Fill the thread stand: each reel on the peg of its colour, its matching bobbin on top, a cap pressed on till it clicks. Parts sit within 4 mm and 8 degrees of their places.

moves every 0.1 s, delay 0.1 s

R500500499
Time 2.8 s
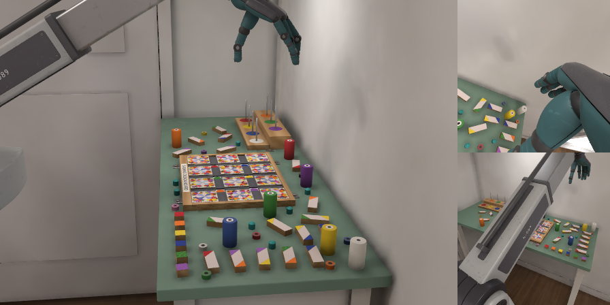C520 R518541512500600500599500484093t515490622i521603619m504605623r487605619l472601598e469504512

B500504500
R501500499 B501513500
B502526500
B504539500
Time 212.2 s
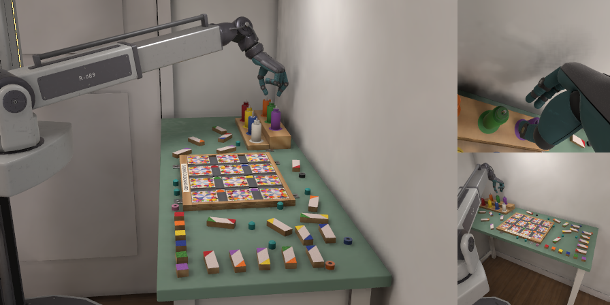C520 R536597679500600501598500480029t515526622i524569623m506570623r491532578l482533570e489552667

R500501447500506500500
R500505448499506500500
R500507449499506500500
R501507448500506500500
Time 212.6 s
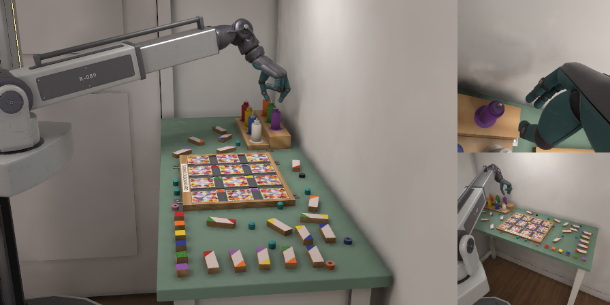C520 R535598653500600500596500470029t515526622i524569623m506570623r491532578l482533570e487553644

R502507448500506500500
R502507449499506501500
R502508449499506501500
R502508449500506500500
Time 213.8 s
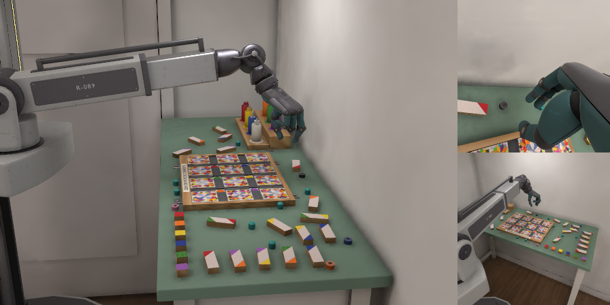C520 R541609586500600500584501445029t515526622i524569623m506570623r491532578l482533570e491562593

R509508449500507500500
R510508450499507500500
R511508450499506500500
R511508449500506500500
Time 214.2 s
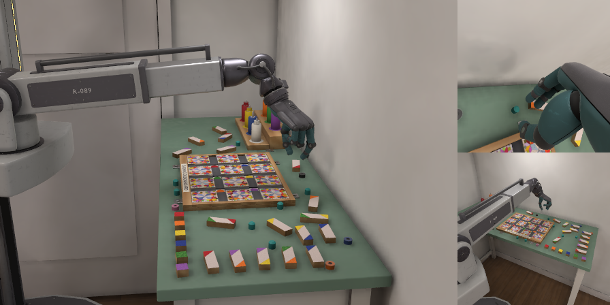C520 R545612566499600500578501438029t515526622i524569623m506570623r491532578l482533570e495564580

R511507450500506499500
R512507450499506499500
R512508450499506500500
R513508450500506500500
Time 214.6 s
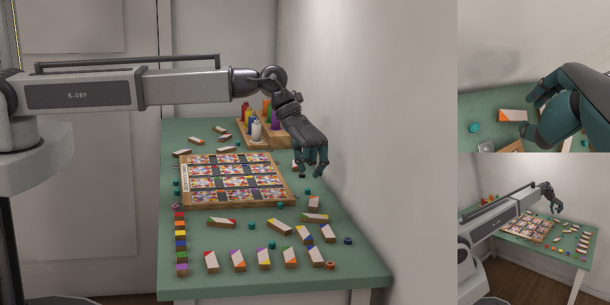C520 R550616541500600500572501430029t515526622i524569623m506570623r491532578l482533570e503567559

R514507451500506500500
R514507451499506500500
R514507451499506500500
R514508450500506499500
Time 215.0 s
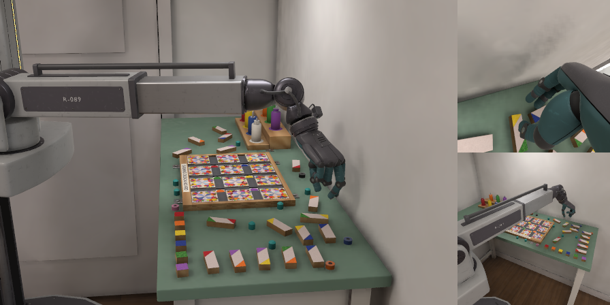C520 R556618522499600500566501425029t515526622i524569623m506570623r491532578l482533570e509569546

R514509452500505499500
R514511455499505500500
R511512464499504500500
R507512476499503500500
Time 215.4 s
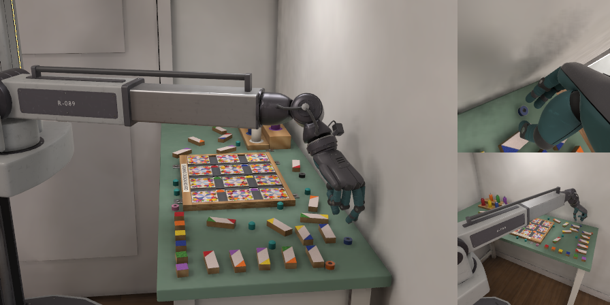C520 R562623502499600501560501420029t515526622i524569623m506570623r491532578l482533570e518573529

R504507488
hold
hold
hold
hold
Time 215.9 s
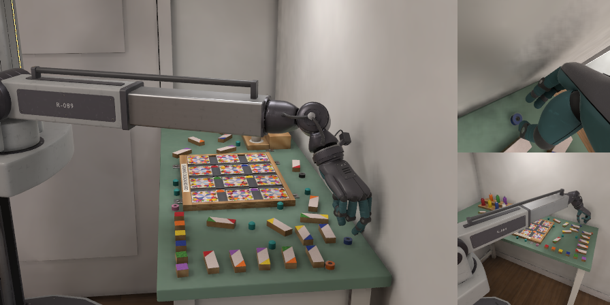C520 R564625497500600500558500419029t515526622i524569623m506570623r491532578l482533570e520576524

hold
R499500500
R499500501
hold
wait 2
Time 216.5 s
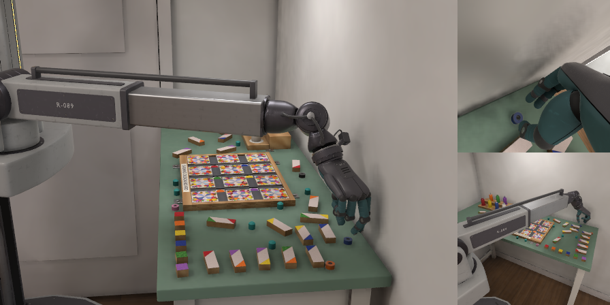C520 R563625497500600500558500419029t515526622i524569623m506570623r491532578l482533570e520576524

R500510500
R500520501
R501520501
R500514500
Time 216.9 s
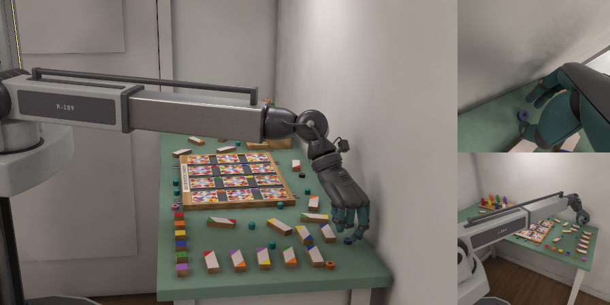C520 R563632498500600500558500419029t515526622i524569623m506570623r491532578l482533570e520581525

R500508500
hold
hold
Rt500502500i500498500m500499500
Rt500505500i500495500m500495500
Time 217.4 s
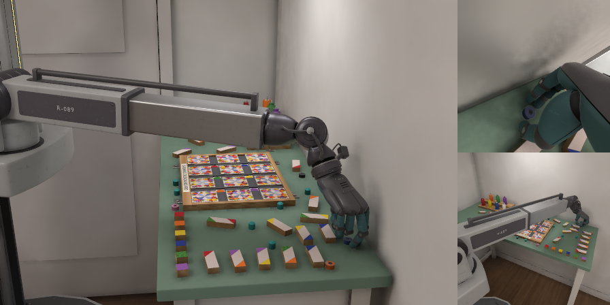C520 R563634498499600500558500419028t515526622i524569623m506570623r491532578l482533570e520583525

Ri500495500
Rt500505500i500494500m500495500
Rt500505500m500495500
Rt501505498m500498499r500499499l501500500
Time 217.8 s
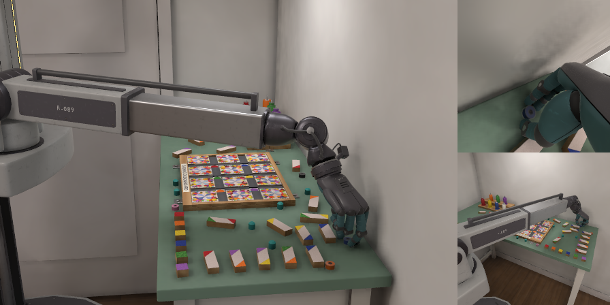C520 R563634498499600500558500419020t515530622i524563623m506564623r491532578l482533570e520583525

Rt501510497i499495499m500496499r500499496l501499497
Rt501512496i499494499m500495498l502499496
Rt501509497r500499496
Rt500505499i500497500m500497499r500499496l502500496
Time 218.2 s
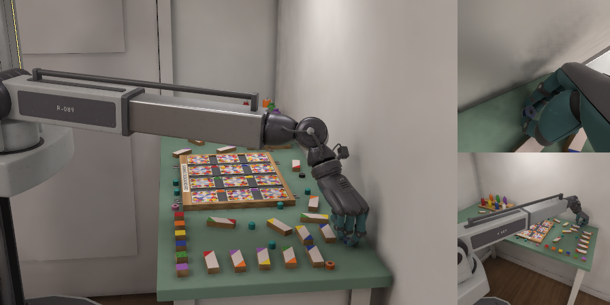C520 R563634498500600500558500419013t515533621i523560622m506562622r491531575l483532567e520583525

Rm500497499r500499496l501499496
Rr500499496
Rr500499496l501499496
R500499500i499498500r500499496
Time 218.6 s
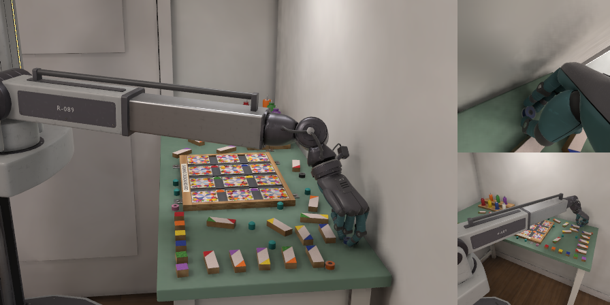C520 R563634498500600500558500419014t515533622i524560622m506562622r491529571l483531562e520583525

R500492500t500504499i499499500m500498499r500499496
R499484502t501504499r500500497l500501501
R496478514501498500500i500499500l500501502
R493477528501496500500r500501499
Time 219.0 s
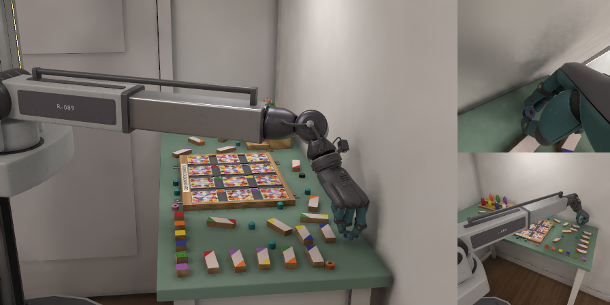C520 R563628501500600500559501419014t515532622i523561623m506562622r492529569l483531560e519578527

R491480540500495500500t501505498
R489486546500495500500t500506498i500498499m500497499r500500498
R489490549500494500500t500507498i499497499r500500497l501500500
R489492549500493500500t500508498i499496499m499496499r500500496l501500499
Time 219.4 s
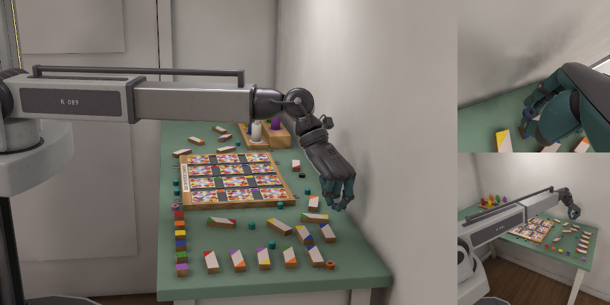C520 R558621520500600500565500424014t515533621i524561622m507562622r492529569l483531561e512572543

R488494548501494500500t501509497i499495499m499495498l501500498
R488495549501494500500t501507498i500496499r500500496l500500498
R489494549500493500500t501508497r500500496l500500498
R489494549500493501500i499496499
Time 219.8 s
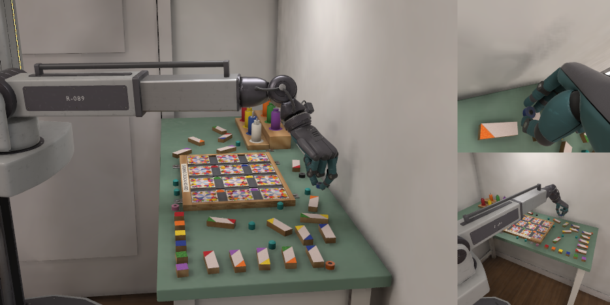C520 R553618542501600499573499431013t515533621i524561622m506562622r492529566l483531558e505570560

R488494549501494501500r500500497
R488494548501494500500
R488494549501494500500
R489494548501494500500
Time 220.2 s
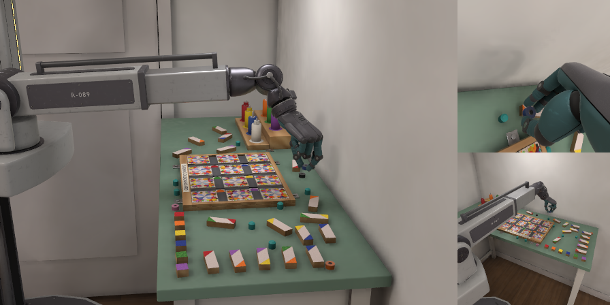C520 R548616562500600500578500438013t515533621i523561622m506562622r492529564l483531557e499568573

R489494548501493500500
R489494548500493501500
R489494548500494501500t501507498
R488494548501494500500t501508498
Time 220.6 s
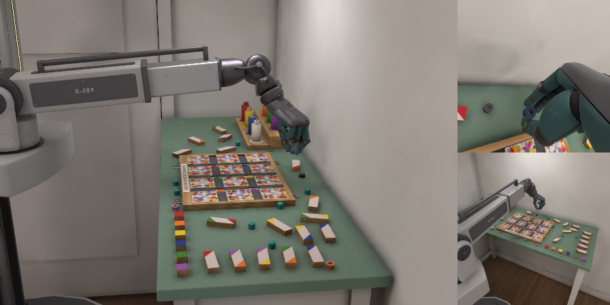C520 R542613584500600499584500446013t515533621i523561622m506562622r492529564l483531557e493566589

R488494549501494500500
R489494549501494500500
R489494548501493500500
R488494547501493500500
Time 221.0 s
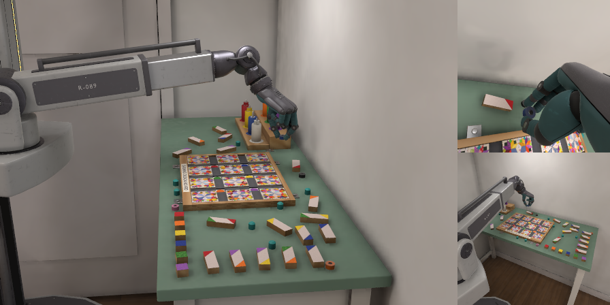C520 R536610609500600500589499455013t515533622i523561622m506562622r492529564l483531557e486563610

R488494549501494501500
R489494548500494501500t500507498m500496499
R489493548500493500500t500508497
R489493549501493500500
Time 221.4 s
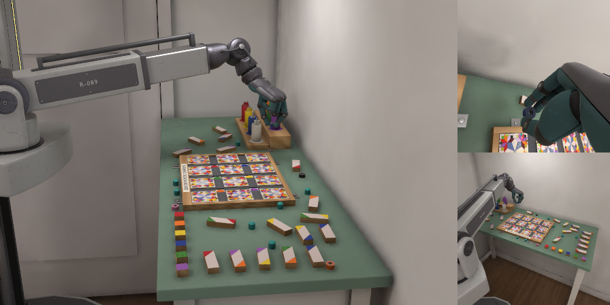C520 R531607631500600499593500464013t514533622i523561622m506562622r492529564l483531557e481560626

R489494549501494500500t501509497i500495499m500495498
R489494548501494500500t501507498i500496499
R489494548501493500500t501508498i499495499
R489495548501493500500
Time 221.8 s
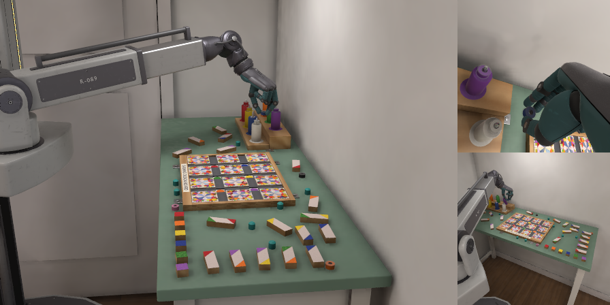C520 R526605651500600500596500472013t514533621i524560622m506562622r492529564l483531557e478559639

R489496547500494501500i499496499
R489498545500494501500
R491503537501495500500t501507498i500498499m500497499
R494506525501497500500t501505498m500498499r500500499l501500502
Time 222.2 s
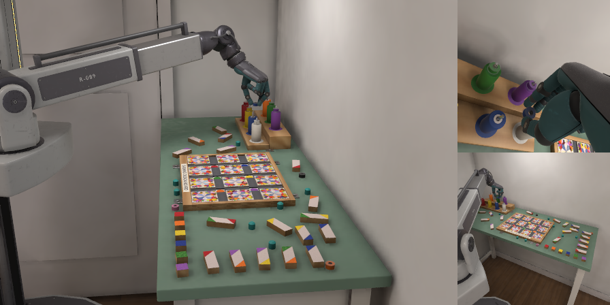C520 R520604673500600500598500482013t514533622i524560622m506562622r492529564l483531557e473557658

R497504512t501504499i500499500r499500501l501500503
R500501502t501506498i499497500m500496499
R501500499t501507498r499500499l501500502
Ri499496499m500495499l501500500
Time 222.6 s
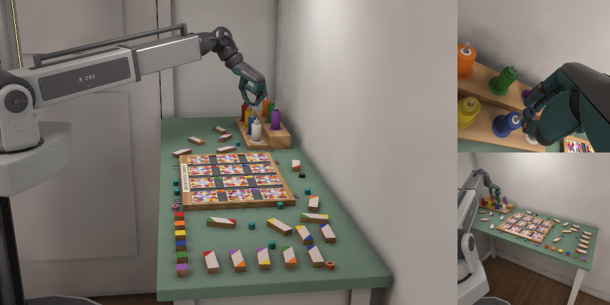C520 R519605677500600500599500483014t514533622i524561623m506562622r492529566l483531558e473558661

hold
Rt501505499i500497499m500497499l501500501
R501499498t501504499i500498500r500501500l501500503
Rt501506499i500497500r500501501
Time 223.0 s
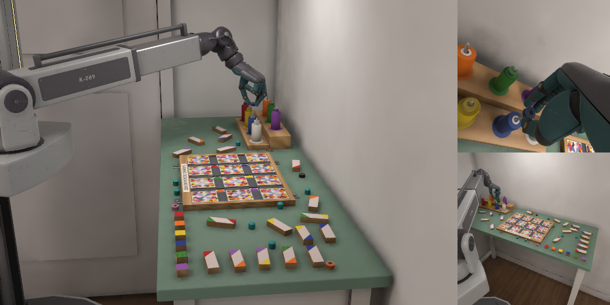C520 R520605676500600500599500483014t515532622i524560622m506562623r492529565l483531558e473558661

Rt501507498m500496498
hold
Rt500504499i499498500m500498499l501500502
Rr500500501l500500503
